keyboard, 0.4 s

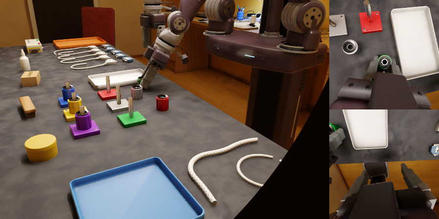R -44 224 1088, 0 100 0, -57 0 82, 94. L -70 306 901, -50 86 -6, -13 -1 99, 34. Camera 328, 0 41 91, 100 0 0

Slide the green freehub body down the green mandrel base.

L> r10 x34
